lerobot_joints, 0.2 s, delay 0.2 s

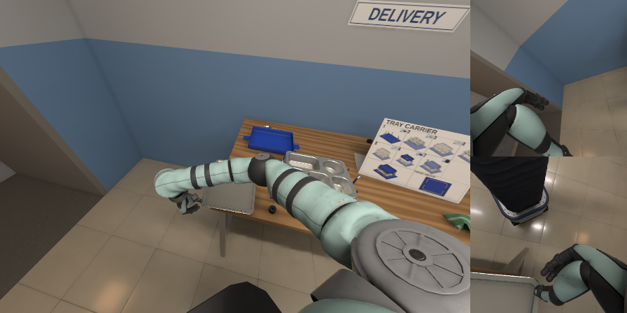R joints 73 22 -78 75 98 -106 -2, 480 -83 36, 20 -74 -64, -17 62 -77, 16, tips 12 25 104, 18 54 105, 4 54 105. L joints 0 142 21 101 142 -64 46, 467 313 468, 0 0 -100, -100 0 0, 81, tips 13 10 103, 18 -89 104, 3 -90 105. Torso joints 260. Base. Head -27 37. Camera 127 -38 613, 64 -36 -68, -45 -89 5
{"right_j1.pos": 73.0, "right_j2.pos": 22.0, "right_j3.pos": -77.8, "right_j4.pos": 75.2, "right_j5.pos": 97.5, "right_j6.pos": -106.5, "right_j7.pos": -2.0, "right_grip.pos": 20, "right_thumb_x.pos": 12.4, "right_thumb_y.pos": 25.1, "right_thumb_z.pos": 104.3, "right_index_x.pos": 17.7, "right_index_y.pos": 53.6, "right_index_z.pos": 105.4, "right_middle_x.pos": 3.6, "right_middle_y.pos": 53.6, "right_middle_z.pos": 105.3, "left_j1.pos": -0.1, "left_j2.pos": 141.5, "left_j3.pos": 20.6, "left_j4.pos": 100.9, "left_j5.pos": 142.5, "left_j6.pos": -63.7, "left_j7.pos": 45.9, "left_grip.pos": 100, "left_thumb_x.pos": 12.7, "left_thumb_y.pos": 10.3, "left_thumb_z.pos": 103.3, "left_index_x.pos": 17.8, "left_index_y.pos": -89.1, "left_index_z.pos": 104.3, "left_middle_x.pos": 3.5, "left_middle_y.pos": -89.5, "left_middle_z.pos": 105.2, "t1.pos": 259.7, "forward.pos": 0.0, "left.pos": 0.0, "turn_left.pos": 0.0, "pan.pos": -27.0, "tilt.pos": 37.1}

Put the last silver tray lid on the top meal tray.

{"right_j1.pos": 71.2, "right_j2.pos": 23.1, "right_j3.pos": -77.8, "right_j4.pos": 74.5, "right_j5.pos": 95.0, "right_j6.pos": -104.3, "right_j7.pos": -4.7, "right_grip.pos": 20, "right_thumb_x.pos": 12.5, "right_thumb_y.pos": 24.8, "right_thumb_z.pos": 104.4, "right_index_x.pos": 17.7, "right_index_y.pos": 53.4, "right_index_z.pos": 104.9, "right_middle_x.pos": 3.6, "right_middle_y.pos": 53.3, "right_middle_z.pos": 104.9, "left_j1.pos": -0.1, "left_j2.pos": 141.5, "left_j3.pos": 20.6, "left_j4.pos": 100.9, "left_j5.pos": 142.5, "left_j6.pos": -63.7, "left_j7.pos": 45.9, "left_grip.pos": 100, "left_thumb_x.pos": 12.7, "left_thumb_y.pos": 10.3, "left_thumb_z.pos": 103.3, "left_index_x.pos": 17.8, "left_index_y.pos": -89.1, "left_index_z.pos": 104.3, "left_middle_x.pos": 3.5, "left_middle_y.pos": -89.5, "left_middle_z.pos": 105.2, "t1.pos": 259.7, "forward.pos": 0.0, "left.pos": 0.0, "turn_left.pos": 0.0, "pan.pos": -27.0, "tilt.pos": 37.1}
